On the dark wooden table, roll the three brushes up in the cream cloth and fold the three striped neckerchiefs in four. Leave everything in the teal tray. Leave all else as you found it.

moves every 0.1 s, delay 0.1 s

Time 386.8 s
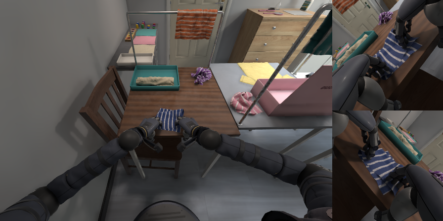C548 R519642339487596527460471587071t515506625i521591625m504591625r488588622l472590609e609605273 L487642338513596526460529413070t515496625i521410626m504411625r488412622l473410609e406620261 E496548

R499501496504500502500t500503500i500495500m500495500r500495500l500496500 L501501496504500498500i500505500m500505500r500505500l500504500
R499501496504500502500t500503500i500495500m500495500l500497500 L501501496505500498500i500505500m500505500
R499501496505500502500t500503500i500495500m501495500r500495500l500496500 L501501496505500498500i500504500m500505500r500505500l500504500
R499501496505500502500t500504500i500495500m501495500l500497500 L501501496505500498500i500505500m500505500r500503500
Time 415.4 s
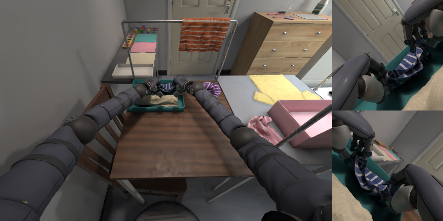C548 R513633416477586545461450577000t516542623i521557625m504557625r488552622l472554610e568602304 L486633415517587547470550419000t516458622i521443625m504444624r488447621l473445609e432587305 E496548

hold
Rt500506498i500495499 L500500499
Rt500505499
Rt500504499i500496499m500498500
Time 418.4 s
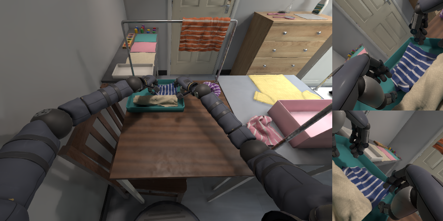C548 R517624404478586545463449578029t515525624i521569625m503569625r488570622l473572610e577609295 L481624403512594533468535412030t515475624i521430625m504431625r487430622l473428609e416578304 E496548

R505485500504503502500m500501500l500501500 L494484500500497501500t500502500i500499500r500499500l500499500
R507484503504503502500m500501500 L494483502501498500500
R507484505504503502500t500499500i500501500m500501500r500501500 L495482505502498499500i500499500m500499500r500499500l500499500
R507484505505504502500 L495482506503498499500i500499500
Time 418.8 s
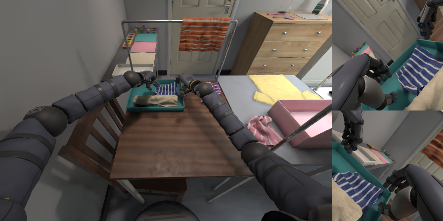C548 R520618404478583551467444576032t515523624i521570625m504570625r487571622l473573610e578610294 L479616403511594533472535411032t514477624i521430625m504429625r487429622l473427609e414575304 E496548

R507485505505504502500t501498500m500501500r500501500l500501500 L495482506503497499500t501501500i500499500r500499500l500499500
R508485505505503502500 L494482505503497500500
R507484505505503502500i500501500m500501500r500501500 L494482505503498500500t500501500i500499500m500499500r500499500l500499500
R507484506505504502500l499501500 L494482505503498499500
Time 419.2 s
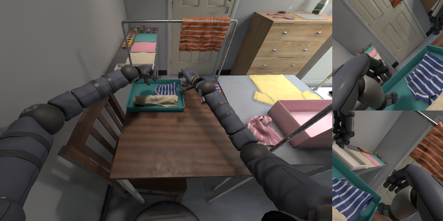C548 R523611406478578558473438573035t515522624i521571625m504571625r487572622l473574610e577611293 L477608406510592538476539411034t515478624i521429625m504428626r487428622l473426609e413573304 E496548

R505488505504503501500 L496486504502498499500
R503494502 L498493502
L500498501
hold
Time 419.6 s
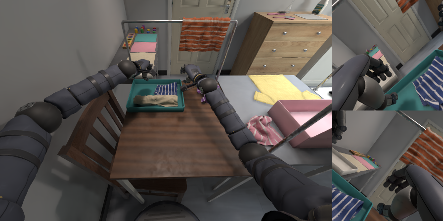C548 R525606408479575563477433571036t515522624i521572625m504572625r487573622l472575610e576611293 L475603407510591541478542412035t515478624i521428625m504428626r487427622l473426609e413571304 E496548

hold
R506487505503504501500t500499500i500501500m500501500r500501500l500501500 L500487502504500499500t500501500i500499500m500499500r500499500l500499500e498495501
R513473511505507501500t500498500m500502500l500502500 L501474505508499498500t500502500i500498500r500498500l500498500e497494500
R515466513506509501500r500501500 L501467506509499498500e498493501
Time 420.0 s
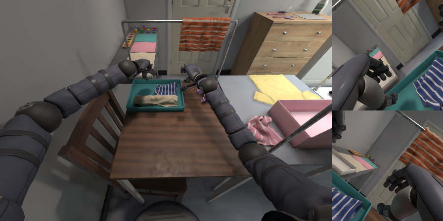C548 R526604409480574565479432570036t515521624i521572625m504572625r487573622l472575610e575611293 L475601408511590542478544413036t515478624i521428625m504427626r487427622l473426609e412571304 E496548

R514467512506509501500t500498500i499502500m500502500r500502500 L502467506508499498500t500502500m500498500l499498500
R514468512506509501500 L502467507509499498500i500499500r500499500
R515468513506509501500t500498500i500502500m500501500l500501500e490491510 L502469506509499498500t500502500i500499500r500499500l500498500
R515467513506509501500r500501500 L501469506509499498500r500499500l500499500
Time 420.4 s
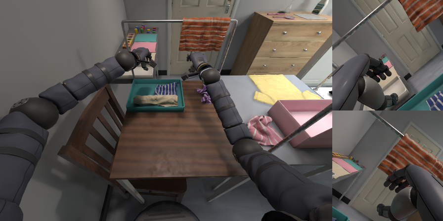C548 R533589415488567573489426566040t515519624i521574625m504575625r487575622l472577610e570609297 L476586411512583554481555419040t515480624i521426625m504425626r487425622l472423609e412568305 E496548

R515467513506508501500m500501500r500501500l500502500e493487512 L501468506508499498500i500499500m500499500r500499500l500499500
R518466511505507500500e499486512 L503467504508499498500
R522465510505506500500t500499500i500501500m500501500r500501500e503484512 L504467503508499498500t500501500i500499500r500499500l500499500
R524464509505506500500 L504467502508500498500
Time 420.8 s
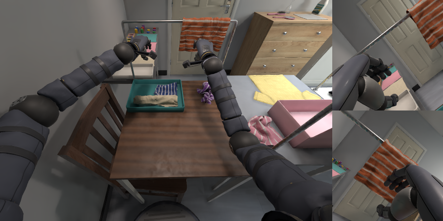C548 R540575421496561579497421561043t515518624i521575625m504576626r487576622l472578610e568604302 L476572414514576564484566426042t515482624i521425625m504424626r487424622l472422609e413566306 E496548

R524465509505506500500i500501500m500501500r500501500l500501500 L504466502508500499500t500502500i500499500m500499500r500499500l500499500
R524465509505505500500 L504466502508500499500r500499500
R523464510505505500500t500499500i500501500m500501500r500501500 L504466502508500498500i500499500m500499500r500499500l500499500e504491503
R524464510505505500500 L504467502508500498500r500499500e504490503
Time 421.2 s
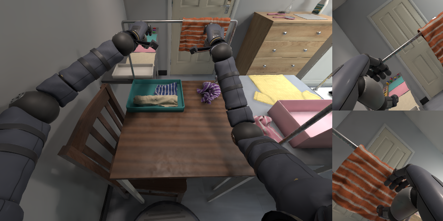C548 R551560425503555583502417555044t515517624i521576625m504577626r487577622l472579610e569597307 L478557415515567572486574434044t514483624i521424625m504424626r487423622l473421609e414564307 E496548

R524466510504505500500 L504469502508500498500
R528474513502504499500 L502480501505500499500
R532483517
R535487519499501500500
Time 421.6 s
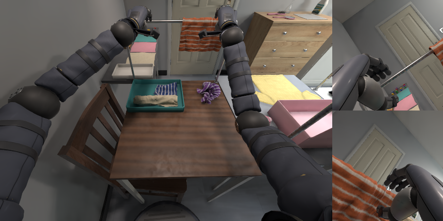C548 R562546430509551586505414550045t515517624i521577625m504577626r487578622l472579610e571587312 L480545416517559579488581442045t514483624i521423625m504423626r487422622l473420609e416560308 E496548

R533489518499501501500
R521493511
hold
hold
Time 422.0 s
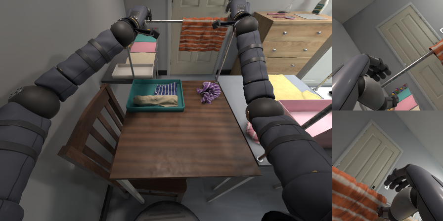C548 R575541437510552585507414551046t515517624i521577625m504577626r487578622l472579610e575577315 L480545416517559579488581442045t514483624i521423625m504423626r487422622l473420609e416560308 E496548

hold
R501503499505500499500
R502507500510499499500
R502510500512499499500
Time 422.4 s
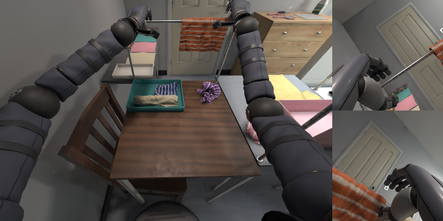C548 R575541437510549587506413549046t515517624i521577625m504577626r487578622l472579610e576578314 L480545416517559579488581442045t514483624i521423625m504423626r487422622l473420609e416560308 E496548

R502509500513499499500
R501509500513498498500
R501509501512498498500
R502507505
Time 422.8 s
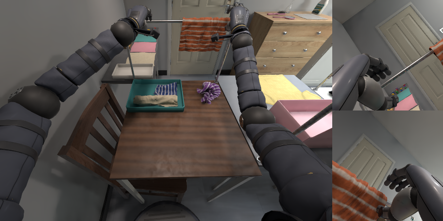C548 R576545438509532594503405532046t515517624i521577625m504577626r487578622l472579610e573585312 L480545416517559579488581442045t514483624i521423625m504423626r487422622l473420609e416560308 E496548

R501504509502500500500
R501501510
R500503510t500501500m500499499r500499500l500499500
R502502511i500499500
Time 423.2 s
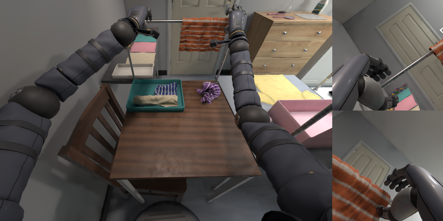C548 R576547441508526596502403526046t515517624i521577625m504577626r487578622l472579610e569584314 L480545416517559579488581442045t514483624i521423625m504423626r487422622l473420609e416560308 E496548

R501503510
R500501506
hold
hold
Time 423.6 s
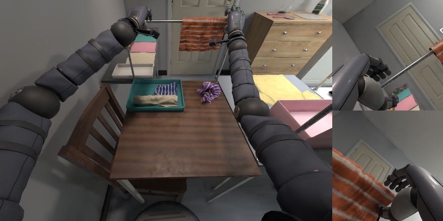C548 R577548445508526596502404526044t515518624i521576625m504576625r487577622l472579610e567578316 L480545416517559579488581442045t514483624i521423625m504423626r487422622l473420609e416560308 E496548

Rt500502500i500497500m500498500r500497500l500498500
Rt500504500i500498500m500500501r500495500l500495500
Rt500502500i500498500m500498500r500498500l500498500
Rt500503500i500499500m500499500r500496500l500496500
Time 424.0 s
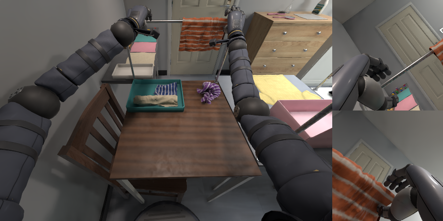C548 R577548445508526596502404526041t515519624i521574625m504575625r487574622l473577610e567578316 L480545416517559579488581442045t514483624i521423625m504423626r487422622l473420609e416560308 E496548

Ri500497500m500497500r500498500l500498500
Ri500499500m500500501r500496500l500496500
Rt500506499i500497500m500499500
Rt500501500i500499500r500497500l500497500
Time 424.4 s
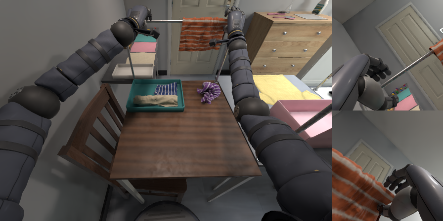C548 R577548445508526596502404526036t515522624i521572625m504573625r487571622l473573610e567578316 L480545416517559579488581442045t514483624i521423625m504423626r487422622l473420609e416560308 E496548

Rt500505499i500497499m500498499l500498500
Rt500499500i500499500m500499500
Rt500504500i500498500m500498500r500499500l500499500
Rt500497501i500501501r501500500
Rt500503500i500499500m500499500r500499500l500499500
Rt500499500i500499500m500498500r500501500l500501500
Rt500503500m500499500r500498500l500498500
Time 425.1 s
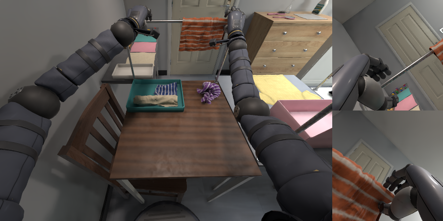C548 R577548445508526596502404526030t515526624i521569625m504571625r488567622l473569610e567578316 L480545416517559579488581442045t514483624i521423625m504423626r487422622l473420609e416560308 E496548

Rt500507499i500496500m500499500r500498500
Rt500502500m500496500r500499500
Rt500501500i500499500m500499500r500498500l500498500
Rt500498501i500499500m500498500r500501500l500500499
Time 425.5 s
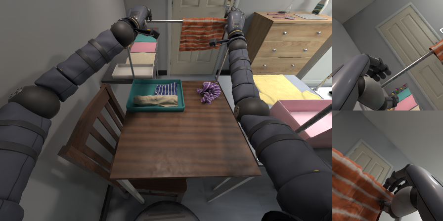C548 R577548445508526596502404526022t515530624i521566625m504568625r488566622l473568610e567578316 L480545416517559579488581442045t514483624i521423625m504423626r487422622l473420609e416560308 E496548

Rt500501500i500499500m500501500r500496500l500497500
Rt500506499i500496499m500499500r500497500
Rt500502500i500497500m500496500r500498500l500499500
hold
Rt500497501i500502501m500499501l500499500
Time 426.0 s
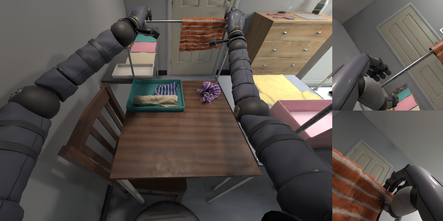C548 R577548445508526596502404526018t515532624i521563625m504567625r488563622l473565609e567578316 L480545416517559579488581442045t514483624i521423625m504423626r487422622l473420609e416560308 E496548

Rt500504499i500499500m500501500r500497500l500497500
Rt501510498i500496499m500499500l500496500
Rt501509498m500498499r500497500
R500500499t501510497i500495498m500497499r500498499
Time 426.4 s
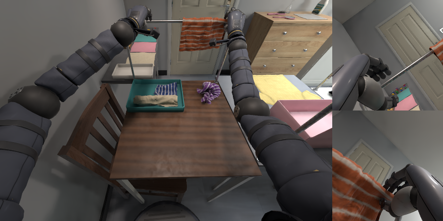C548 R577548445508526596502404526016t515533624i521562625m504565625r488561622l473563609e567578316 L480545416517559579488581442045t514483624i521423625m504423626r487422622l473420609e416560308 E496548

Rt501511497i499494498m500497499r500497499l500499500
R500499498
Rr500498499
R500499497r500498499
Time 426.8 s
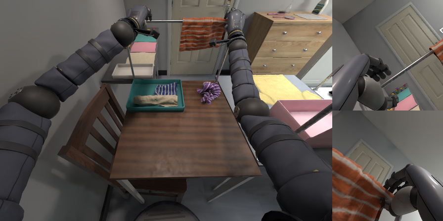C548 R577548445508526596502404526014t515534624i521562625m504563625r487561622l473561609e567579316 L480545416517559579488581442045t514483624i521423625m504423626r487422622l473420609e416560307 E496548

R499499496l500499500 L500499499
R499498496i500493499
R500498496
R500498496i500493498
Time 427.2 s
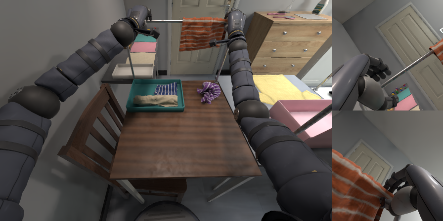C548 R577548444508526596502404526013t515535624i521562625m504563625r487560621l473560609e567580315 L480545416517559579488581442045t514483624i521423625m504423626r487422622l473420609e416560307 E496548

R500498496t501511497i500492498m500497500l499499500
R499499497
R499499498t501511497
R499500499i500495498m500499499l500499500
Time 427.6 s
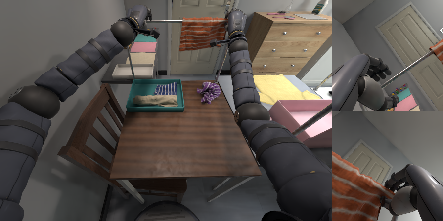C548 R577547442508526596502404526007t515537623i521559625m504561625r487559621l472559609e568582314 L480545416517559579488581442045t514483624i521423625m504423626r487422622l473420609e416560308 E496548

R499500499t501507498i500496499m500498499l500498500
R500500498
R500499495
R500498493
